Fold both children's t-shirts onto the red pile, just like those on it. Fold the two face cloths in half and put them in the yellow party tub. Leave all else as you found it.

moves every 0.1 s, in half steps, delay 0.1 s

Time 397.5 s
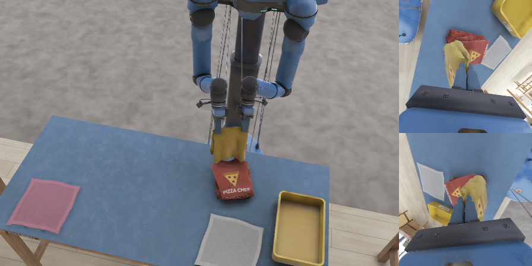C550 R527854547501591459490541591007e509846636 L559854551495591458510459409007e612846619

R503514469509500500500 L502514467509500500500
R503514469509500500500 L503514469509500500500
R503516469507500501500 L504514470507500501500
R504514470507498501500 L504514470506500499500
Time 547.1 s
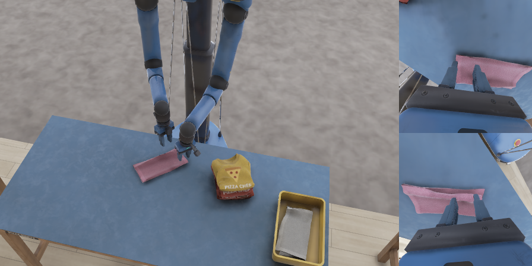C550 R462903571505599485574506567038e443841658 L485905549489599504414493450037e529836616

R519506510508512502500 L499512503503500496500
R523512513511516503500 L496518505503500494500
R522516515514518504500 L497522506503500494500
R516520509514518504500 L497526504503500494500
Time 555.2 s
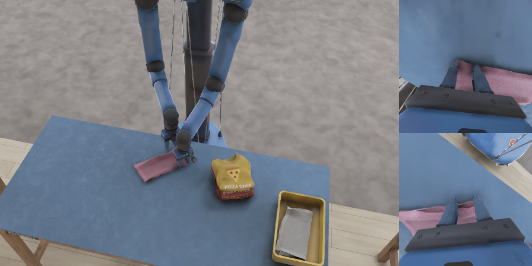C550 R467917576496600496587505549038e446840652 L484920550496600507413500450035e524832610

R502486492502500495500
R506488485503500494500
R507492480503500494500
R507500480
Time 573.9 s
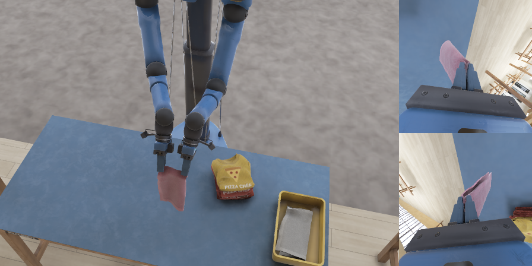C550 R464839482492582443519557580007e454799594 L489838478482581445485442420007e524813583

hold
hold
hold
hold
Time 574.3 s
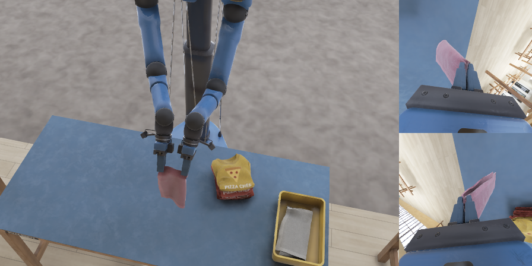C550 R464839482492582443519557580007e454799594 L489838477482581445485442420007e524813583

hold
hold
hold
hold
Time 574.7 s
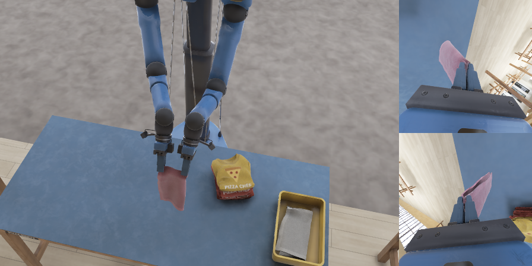C550 R464839482492582443519557580007e454799594 L489838478482581445485442420007e524813583

hold
hold
hold
hold
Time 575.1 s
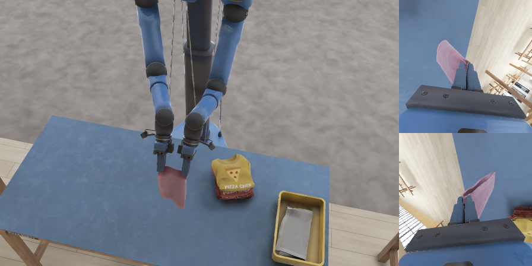C550 R464839482492582443519557580007e454799594 L489838477482581445485442420007e524813583

B501504500
B501510500
B502518501
B503525501
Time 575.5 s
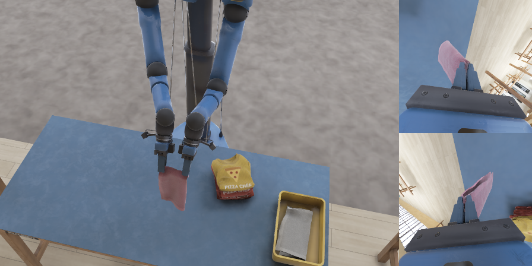C550 R466839482492582443519557580007e456799594 L491838477482581445484442420007e526813582

B504531501
B504536501
B505542501
B506547501
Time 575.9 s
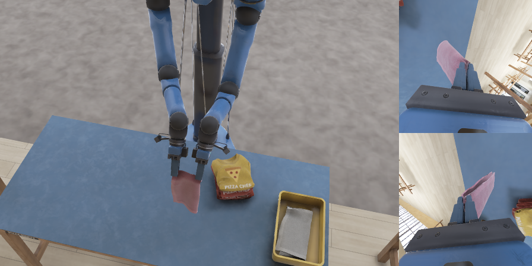C550 R481839476492582443519557580007e469800589 L507838471482581445485442420007e539813577

B506551502
B506555502
B507559502
B508562502
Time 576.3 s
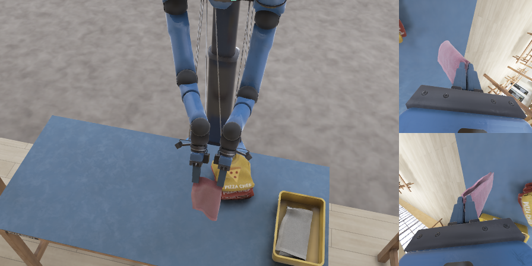C550 R504839468493582443519557580007e491800581 L529838464483581444485442420007e561813570

B508564502
B508566502
B508567502
B508567502
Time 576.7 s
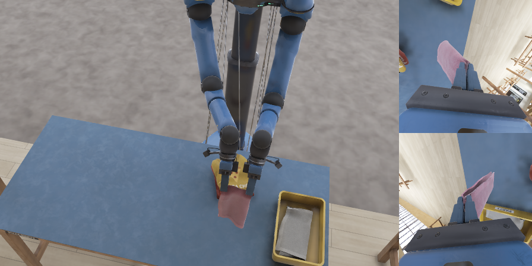C550 R534839458493582443518557580007e519800571 L559838453483581444486442420007e589813560

B508566502
B508565502
B507563502
B507560502
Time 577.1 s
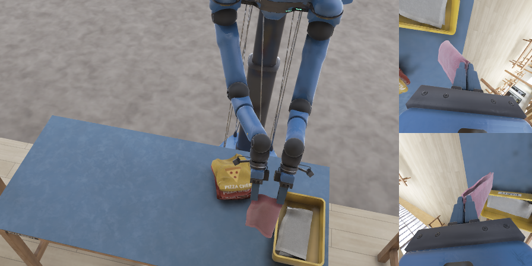C550 R563839448493582443517557580007e547799561 L588838444483581444486442420007e617813551

B507557502
B507553501
B506548501
R496498502 B505544501
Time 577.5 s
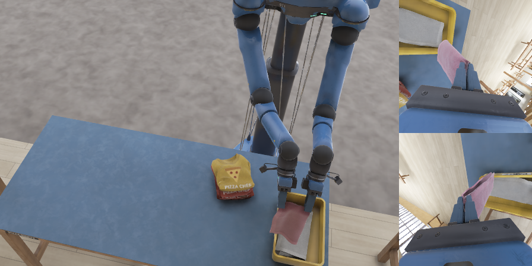C550 R588839440493582443517557580007e572799552 L613838436483581444487442420007e642813542

B504539501
B504533501
B503526501
B502520501
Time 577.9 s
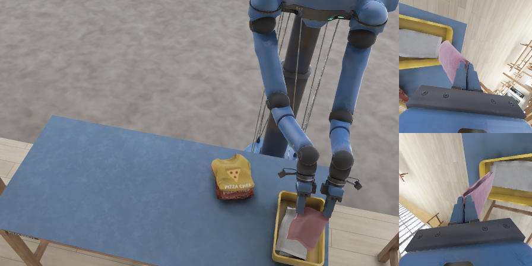C550 R605839435494582443517557580007e590800547 L630838430484581444487442419007e660813537

B502513501
B501506500
hold
hold
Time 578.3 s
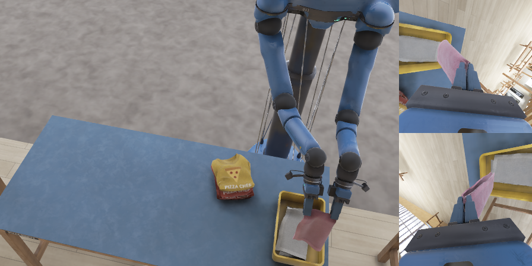C550 R610839433494582443517557580007e596800545 L635838429484581444487442419007e666813535

hold
hold
hold
hold
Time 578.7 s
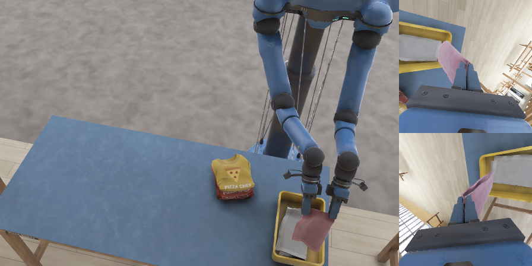C550 R608839434494582443517557580007e595800545 L633838429484581444487442420007e666813535

hold
hold
hold
hold
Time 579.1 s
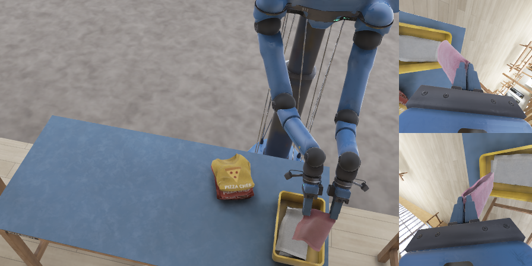C550 R609839433494582443517557580007e596800545 L634838429484581444487442419007e666813535

hold
hold
hold
hold
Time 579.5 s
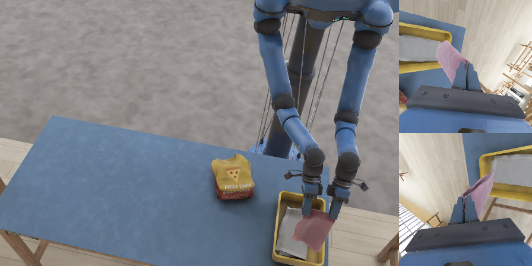C550 R609839433494582443517557580007e596800545 L634838429484581444487442420007e666813535

hold
hold
hold
hold
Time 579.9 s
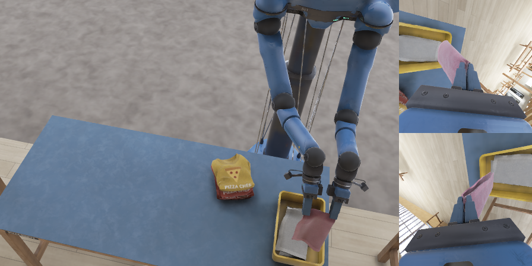C550 R609839433494582443517557580007e596800545 L634838429484581444487442420007e666813535

hold
hold
R500500500 L500500500
R500510500e500512500 L500510500e500512500
R501526502e500530500 L501526502e500528500
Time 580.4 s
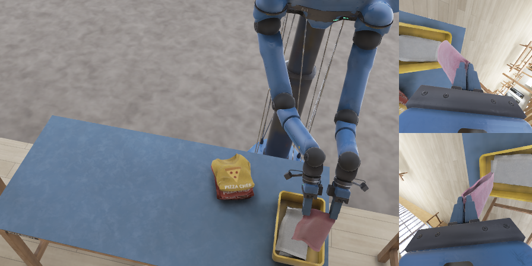C550 R609839433494582443517557580007e596799545 L634838429484581444487442419007e666813535

R501542502e501540502 L501542502e501540502
R500548500e500542500 L500548500e501542502
R500546500e500542500 L500546500e500542500
R500542500e500540500 L500542500e500540500
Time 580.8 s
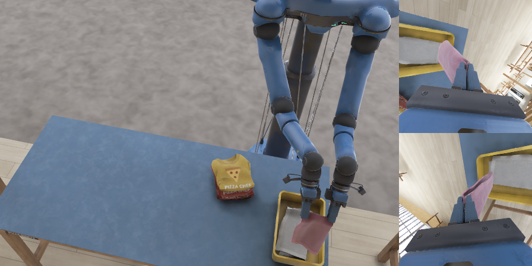C550 R609848433494582443517557580007e596807545 L634847429484581444487442419007e666821535

R500532500e500538500 L500532500e499538498
R498518501e499534498 L501518502e498532496
hold
L500498500
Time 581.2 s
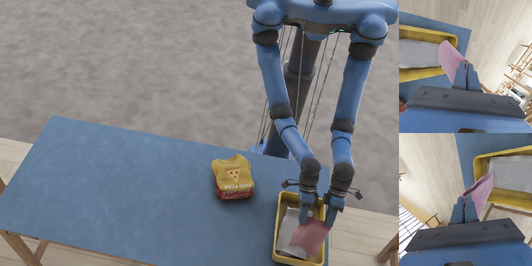C550 R609855433494582443517557580007e596816545 L634854429484581444487442419007e666830535

hold
hold
hold
hold
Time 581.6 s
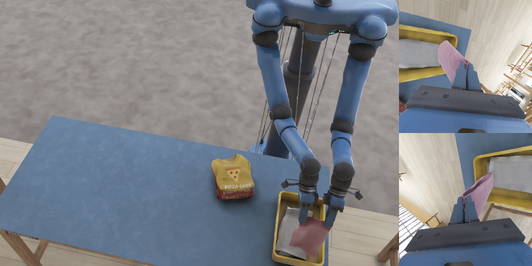C550 R609855433494582443517558580007e596816545 L634854429484581444487442420007e666830535

hold
R495502498500498500500 L496502500
R489504497503498501500 L488504500503498501500
R484506495504496500500 L482506496504496500500
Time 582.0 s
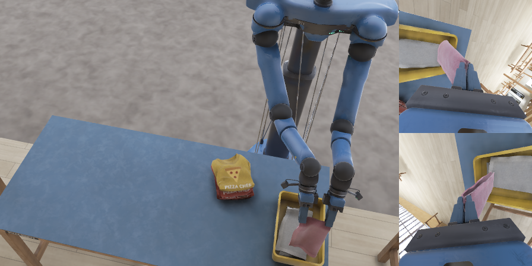C550 R608855433494582443516557580007e595816545 L634854429484581444487442419007e666830535

R478506494504496498500 L479508495504496500500
R476506493504496500500 L477510496504496500500
R478506494504494500500 L477508496504496500500
R481508494504494500500 L479508495504496500500
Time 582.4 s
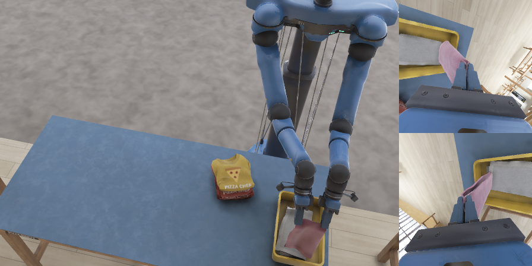C550 R604857432496584446515554583007e593813542 L629856428485583447489445417007e663826533

R484506495504496500500 L482506496504496500500
R486504496 L486506499504498500500
R490504499502498499500 L490502499503498501500
R495500498 L496502500
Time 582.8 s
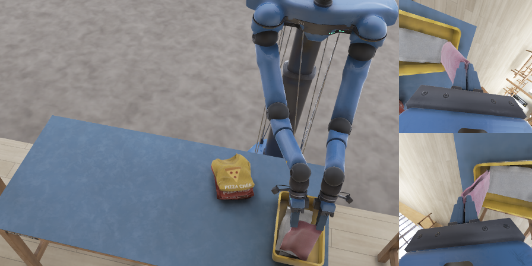C550 R600859430498585448513552585007e590810540 L625858427487585449490448415007e660822531

hold
hold
hold
hold
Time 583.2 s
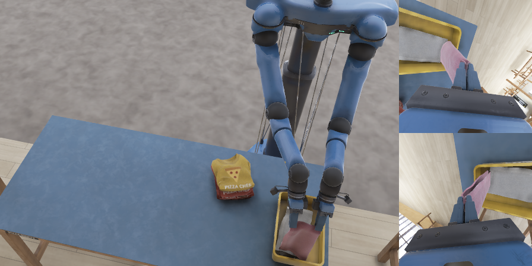C550 R599859430499586448512552585007e590809540 L624858427487585450491448415007e660822530

hold
R501498502
L503498501
hold
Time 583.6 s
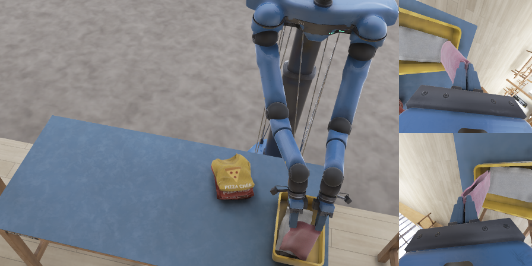C550 R600859430499586448513552585007e590809540 L625858427487585450491448415007e660822530

R501500502
hold
hold
hold
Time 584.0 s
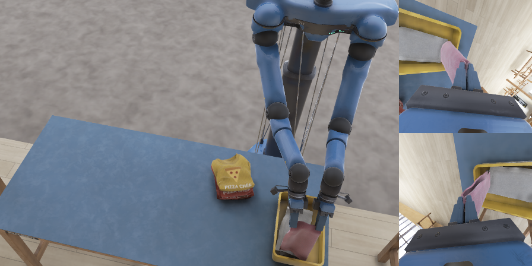C550 R600859430499586448513552585007e590809540 L625858427487585450491448415007e660822530

hold
hold
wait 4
R499504494503498501500 L497506495502500499500
R496510489 L497512490
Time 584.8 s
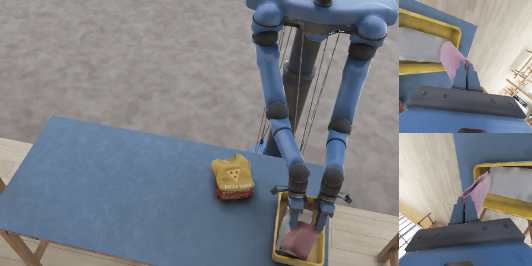C550 R600859430499586448513552585007e590809540 L625858427487585450491448415007e660822530

R497518490503500501500 L497518490503500501500
R498524496504500500500 L498522496504498500500
R500524504 L500524504504498500500
R501524511503500501500 L501524511504500500500
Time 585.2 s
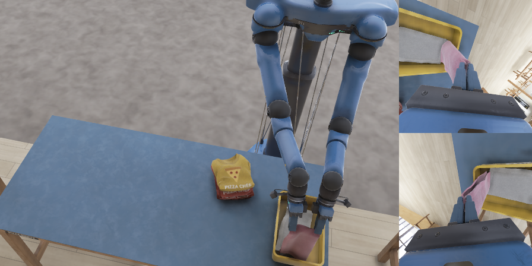C550 R599863428499587450512549586007e590801536 L624862425487587452491451414007e659819528

R503522519504500500500 L504522516504502500500
R504516520504500500500 L506518519504502500500
R506518524506500499500 L506516524504502500500
R507514526506502499500 L506514524504500500500
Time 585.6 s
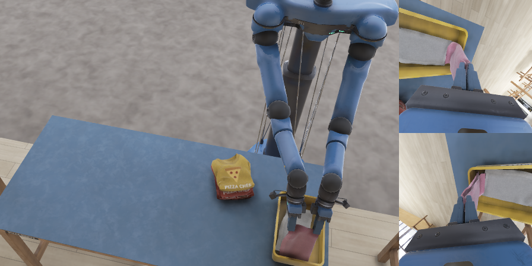C550 R600868431499588453513547587007e590805538 L625867428487588455490453412007e660821530

R508514527504502500500 L506516524506500499500
R507516526504500500500 L506516524
R506518524504500500500 L505516522504502498500
R505518522504502500500 L504518520506502499500
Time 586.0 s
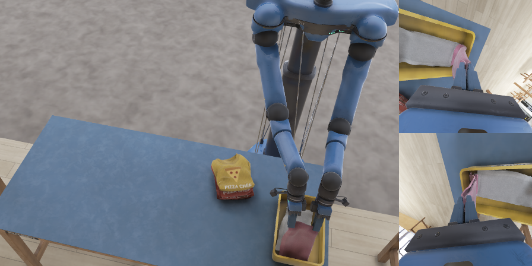C550 R601871437499590456514544589007e591812542 L626871433487590458489456411007e661826533

R505518522504502500500 L506518519506502499500
R504518520504502500500 L507520521504502500500
R505520522506502499500 L506520519504502500500
R505520522 L506518519504502498500
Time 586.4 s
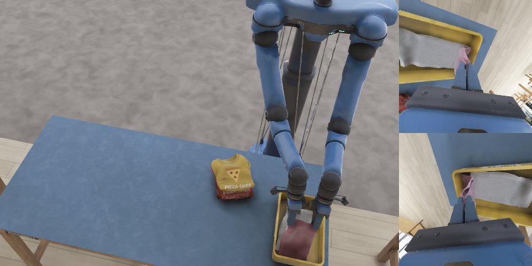C550 R602876442498591459515541590007e591817545 L627875438487591461487459409007e662829536

R504520520504500500500 L506520519504502498500
R504520520504502500500 L503520519504502500500
R505518518504502500500 L505518518504502500500
R505518518504500500500 L504518516504502500500
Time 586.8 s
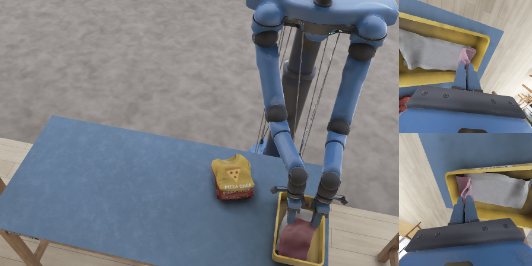C550 R604880446498592462517538591007e592821547 L628880442487592464486462409007e663832538

R504512511504500498500 L504514511
R503510510 L502510508502500499500
L500504504
R499502503 L501500502502500499500
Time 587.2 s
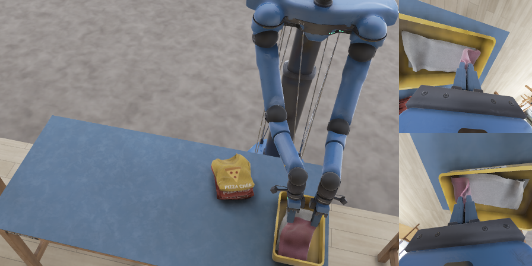C550 R604883449499593464517536592007e592823549 L629883444487593466485464408007e664833540

hold
L500500500
hold
hold
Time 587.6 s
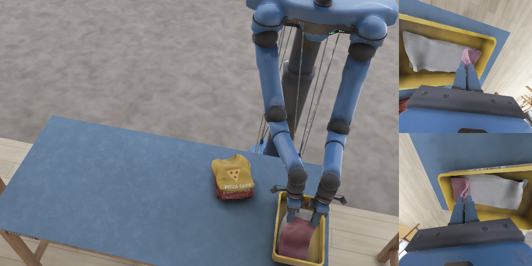C550 R604884449499593464517536592007e592823549 L629883445487593466485465408007e664833540

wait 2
R501504506503502501500 L501504506
R504510511504502500500 L504510511502502499500
R505516518504500500500 L505518518504502500500
R507520521506500499500 L506520519506500499500
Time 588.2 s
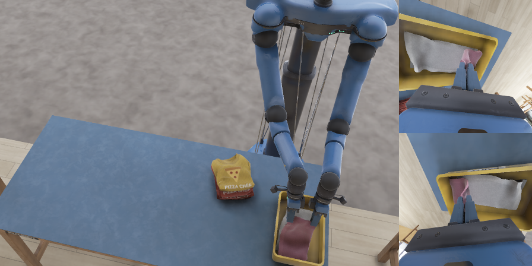C550 R605885450498594465518535592007e592823549 L630885446487593467484465408007e664834540

R507522521 L507522521505500497500
R505522522505502497500 L506522519505502497500
R505522522506502499500 L504522520504502500500
R506520519506500499500 L504520520504502500500
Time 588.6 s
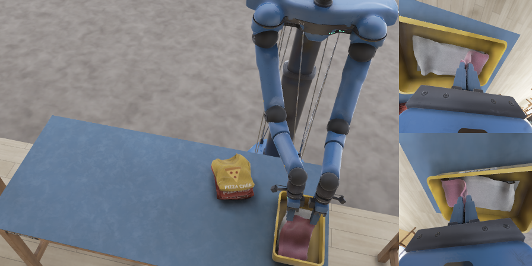C550 R606890455499595469519531593007e592826552 L631890450488595471483469406007e665836543

R507522521506500499500 L507522521506502499500
R505520522506502499500 L507522521506500499500
R505520522 L506522519506500499500
R506522519504500500500 L506522519506502499500
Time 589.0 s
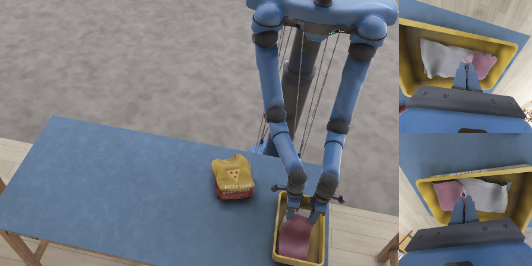C550 R607895459499596473520527594007e592828553 L632895455488596474482472406007e666838545

R506522519506500499500 L507522521506502499500
R506522519508500498500 L506522519506502499500
R505522522508500498500 L505522518506500499500
R504522520506502499500 L506522519505500497500
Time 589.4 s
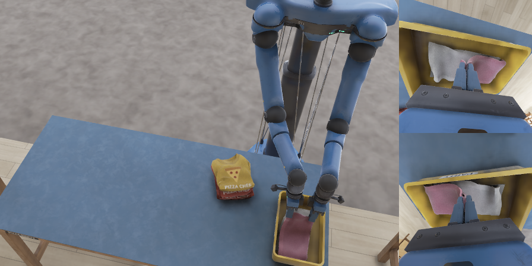C550 R609900464500597477520523595007e593829555 L633900459488597479481477405007e667840547

R504522520506502499500 L504522520505502497500
R506520519506500499500 L504522520506502499500
R506520519506500499500 L505520518506502499500
R505520518505502497500 L506518515506500499500
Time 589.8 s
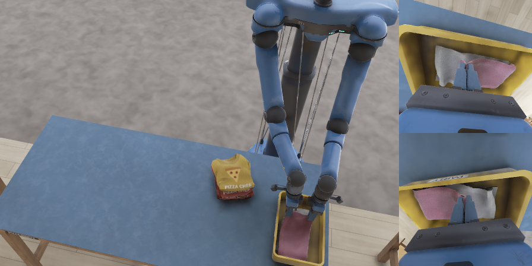C550 R610905468501598481521518596007e593830556 L634905463489598483480481404007e667841548

R503514514504502498500 L504514511504500500500
R501510511 L502510508
L501504506
R501500502502500499500 L502500504502500499500
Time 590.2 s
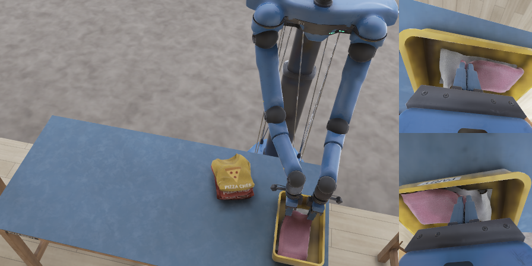C550 R611908471501599483522516596007e593832557 L635908466490598486479484403007e668842549

R500498500
L500500500
hold
hold
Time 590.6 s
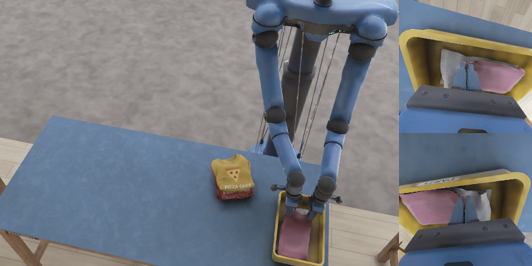C550 R611909471502599484522515596007e593831557 L635908466490599486479485403007e668842549

R500502504503500501500 L499502503502500499500
R502506508505498502500 L501508506505500497500
R502508508505498502500 L502510508505500497500
R501508506504500500500 L501508506505500497500
